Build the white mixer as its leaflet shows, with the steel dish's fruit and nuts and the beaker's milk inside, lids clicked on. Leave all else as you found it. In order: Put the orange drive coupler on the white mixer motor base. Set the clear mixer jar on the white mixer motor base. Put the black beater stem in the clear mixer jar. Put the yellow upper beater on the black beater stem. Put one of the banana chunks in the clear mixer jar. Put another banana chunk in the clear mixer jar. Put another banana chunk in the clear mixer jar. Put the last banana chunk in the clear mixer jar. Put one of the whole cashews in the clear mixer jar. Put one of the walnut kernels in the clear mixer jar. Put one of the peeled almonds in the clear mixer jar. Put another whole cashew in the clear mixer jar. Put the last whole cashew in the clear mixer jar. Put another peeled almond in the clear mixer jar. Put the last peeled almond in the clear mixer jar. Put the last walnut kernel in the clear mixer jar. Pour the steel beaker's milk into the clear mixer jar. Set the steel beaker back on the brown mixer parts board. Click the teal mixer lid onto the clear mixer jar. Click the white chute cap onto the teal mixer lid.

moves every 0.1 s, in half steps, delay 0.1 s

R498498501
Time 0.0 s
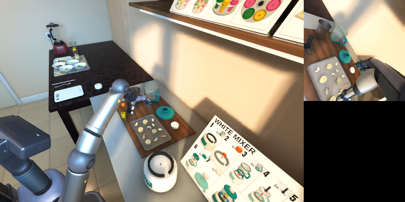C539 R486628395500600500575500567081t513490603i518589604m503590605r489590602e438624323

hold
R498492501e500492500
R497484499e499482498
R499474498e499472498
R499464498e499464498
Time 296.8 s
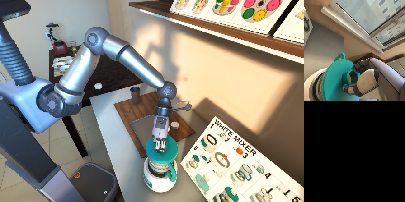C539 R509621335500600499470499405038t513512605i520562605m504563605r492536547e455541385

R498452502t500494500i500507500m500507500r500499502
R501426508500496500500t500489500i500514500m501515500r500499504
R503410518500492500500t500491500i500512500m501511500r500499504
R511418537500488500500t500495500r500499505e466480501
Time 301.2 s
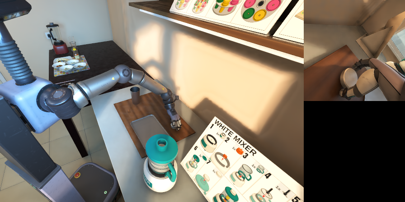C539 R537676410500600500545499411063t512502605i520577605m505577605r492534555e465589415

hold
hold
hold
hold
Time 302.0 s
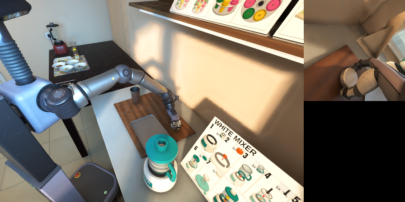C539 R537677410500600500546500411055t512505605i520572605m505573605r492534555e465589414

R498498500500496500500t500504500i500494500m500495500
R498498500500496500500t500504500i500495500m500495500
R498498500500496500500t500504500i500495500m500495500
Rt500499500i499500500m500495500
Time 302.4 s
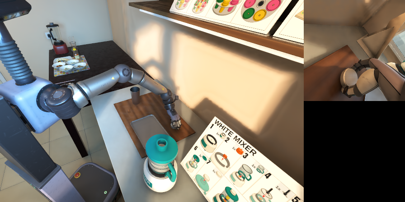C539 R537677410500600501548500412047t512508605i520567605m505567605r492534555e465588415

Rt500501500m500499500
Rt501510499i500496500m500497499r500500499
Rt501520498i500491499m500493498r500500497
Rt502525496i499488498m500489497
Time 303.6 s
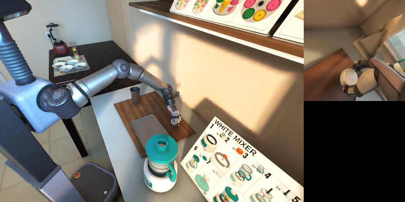C539 R536665409500600500542500409043t513510604i521565605m505565605r492535549e464579414

R478390446500530500500r500501498
R471388433500536500500
R468390421500540500500
R467396415500542502500
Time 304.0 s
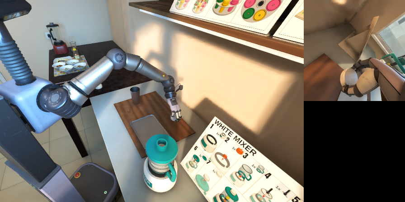C539 R533649401500600500527500404043t513510604i521565605m505565605r492536547e462569411

R465400411500544502500
R463404409498546502500
R462406405498546500500
R462412401498546500500
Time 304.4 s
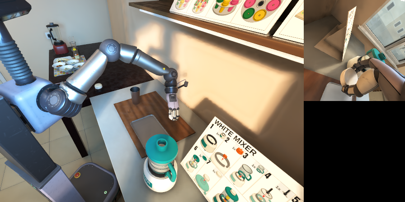C539 R527631384500600500499500400043t513510604i521565605m505565605r492536547e457555404

R460416396500546500500
R458422394500546502500e490456451
R457428392500544502500
R457436390500542502500
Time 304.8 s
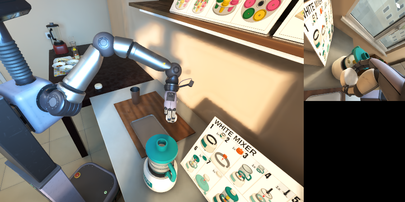C539 R520618367500600500473500404043t513510604i521565605m505565605r492536547e455547396

R459444390498538500500
R458452394498534500500
R462462403498528500500
R465472411500524500500
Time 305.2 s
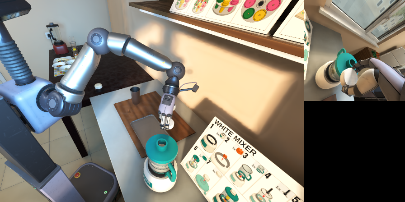C539 R514609349500600500454500411043t513510604i521565605m505565605r492536547e454542390

R468480421500520500500e501488462
R473494436500514500500e503492466
R480508450498508500500e506496476
R486520469498504500500
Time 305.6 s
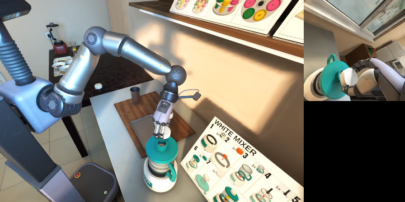C539 R510607338500600501446501416043t513510604i521565605m505565605r492536547e454541385

R491522483
R496518496
R496512500
hold
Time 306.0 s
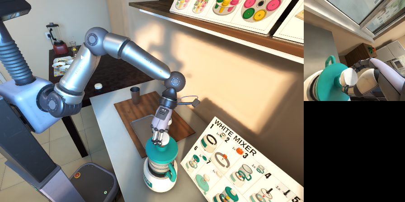C539 R509611335500600500445500416043t513510604i521565605m505565605r492536547e455541384

Rt503524495i497487497m500488497r500501500
hold
hold
R498502500
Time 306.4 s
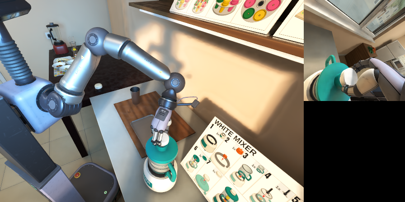C539 R509612335500600500445500416043t514510604i519565605m505565605r492537547e455541384

R498504500
R498508500
R498510500
R498512500
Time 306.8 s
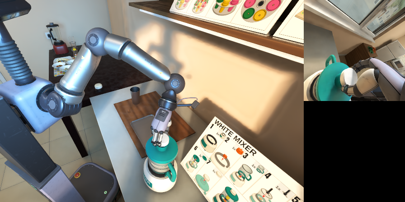C539 R509613335500600500445500416043t514510604i519565605m505565605r492537547e456542384

R496512500
R496512500
R498512500t500525495i499487498m500489497
R498512500
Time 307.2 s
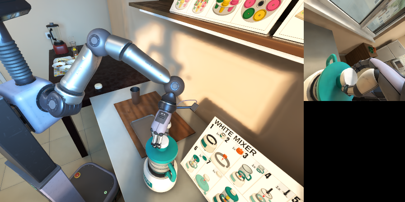C539 R509615334500600500445500416043t514510604i519565605m505565605r492537547e457542384

R498512502
R498510502
R498512502
R498510500
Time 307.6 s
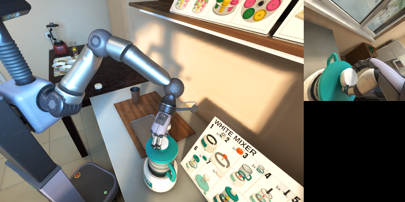C539 R509617335500600500445500416043t513510604i519565605m505565605r492537547e457543384

R498508500
R498506500
R496504500
R496504500
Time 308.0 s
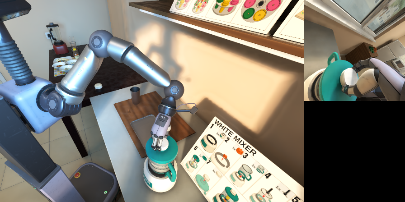C539 R509619335500600500445500416043t513510604i519565605m505565605r492537547e458543384

hold
hold
R498506500t502529493i499485497m500487496
R498508500t503537490i498481496m500483495
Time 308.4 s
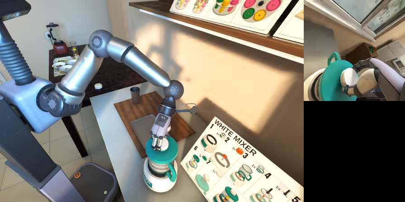C539 R509619335500600500445500416043t513510604i520565605m505565605r492537547e458543384

R498510500t503538488i498481495
R498512500
R498514500
R498516500
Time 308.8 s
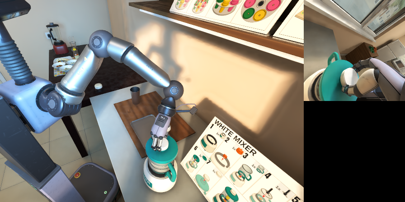C539 R509619335500600499445500416042t513510604i520564605m505564605r492537547e458544384

hold
hold
R498510500
R498504500
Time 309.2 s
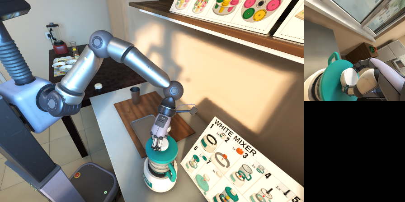C539 R509619335501600499445500416042t513510604i520564605m505564605r492537547e459544384

R498500500
R498498500
hold
hold
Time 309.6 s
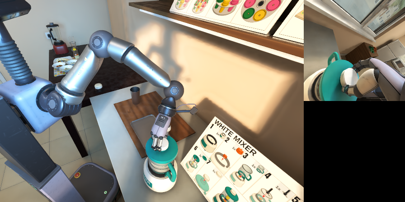C539 R509619335500600500445500416042t513510604i520564605m505564605r492537547e458544384

hold
hold
Rt501520497i499491499m500491498
R496500500500498500500t499500500i500499500m500499500
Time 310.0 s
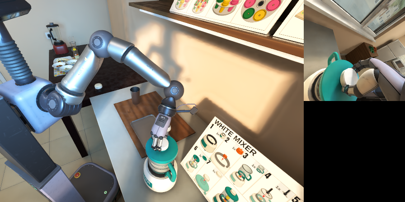C539 R509619335500600500445500416043t513510604i520564605m505565605r492537547e458544384

R496500500500496500500t500499500i500501500m500501500
R498498500t500498500i500503500m500503500
R498480502t500498500i500504500m500504500
R496456504500498500500t500494499i500508500m500508500r500499502
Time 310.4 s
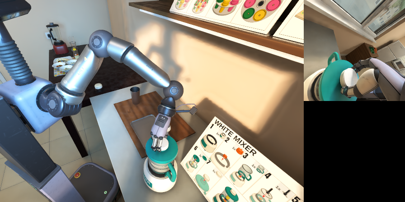C539 R509619334500600500447500415049t513506604i520567605m505567605r492537547e458543384

R489428515t500493500i500509500m500509500r500499504e466474499
R481410531t500496500m500507500r500499504
R472402546t500499500r500499505
R465402555t500501500r500499504
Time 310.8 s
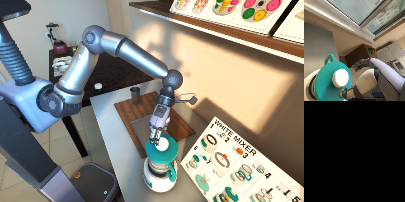C539 R506606338500600500447500415063t513500604i520576605m505576605r492535552e451539386

R465412559t500501500r500499504
R468424554r500499502
R474442544
R479456532
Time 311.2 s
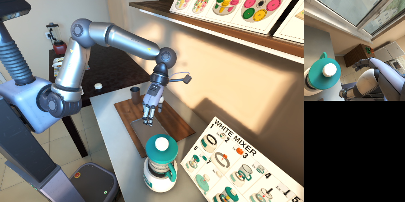C539 R501592347500600500447500415063t513501604i520576605m505576605r492534555e442535391

R486474521
hold
hold
hold
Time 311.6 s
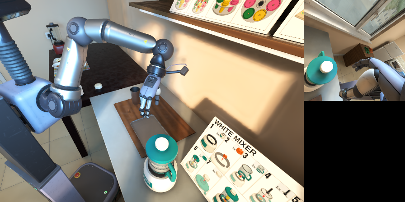C539 R500589350500600500447500415063t513501604i520576605m505576605r492534555e439535392

R498498500
hold
hold
hold
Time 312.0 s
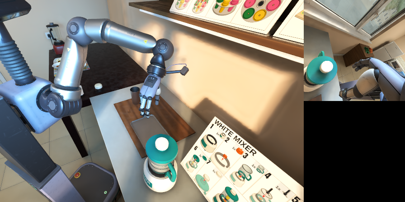C539 R500589350500600500447500415063t513501604i520576605m505576605r492534555e439535392

hold
hold
hold
hold
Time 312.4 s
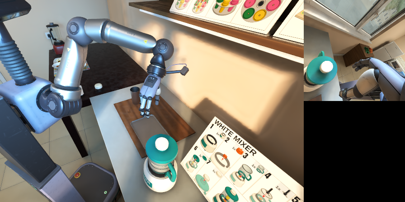C539 R500589350500600500447500415063t513501604i520576605m505576605r492534555e439535392

hold
hold
hold
hold
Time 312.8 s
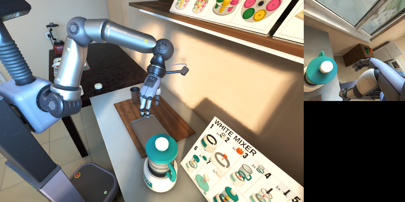C539 R500589350500600500447500415063t513501604i520576605m505576605r492534555e439535392

hold
hold
hold
hold
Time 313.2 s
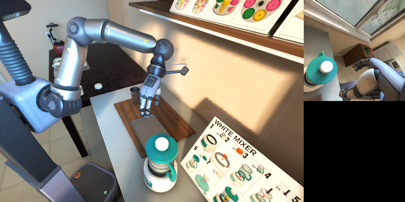C539 R500589350500600500447500415063t513501604i520576605m505576605r492534555e439535392

done
